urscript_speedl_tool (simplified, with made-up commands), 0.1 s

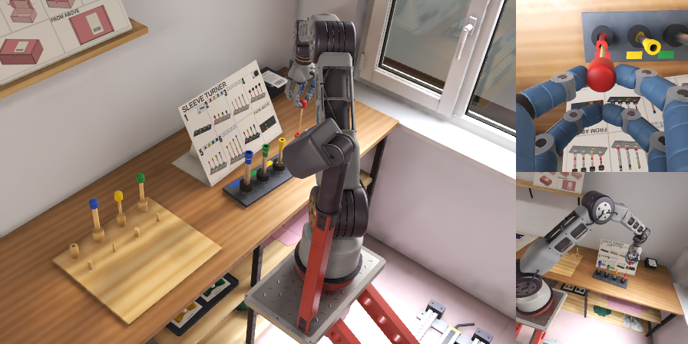R 210 1146 1710, 0 100 0, -70 0 -71, 18, tips 18 -17 146, 18 17 146, -18 6 142, -18 -6 142. Base. Camera 1425, 4 65 76, 100 -6 0

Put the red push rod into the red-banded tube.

speedl(in_tool([-0.006, -0.005, 0.007, 0.00, 0.00, 0.00]), a=5)
rq_move(248)
set_thumb([0.000, 0.000, 0.000])
set_index([0.000, 0.000, 0.000])
set_middle([0.000, 0.000, 0.000])
set_ring([0.000, 0.000, 0.000])
set_base([0.000, 0.000, 0.00])
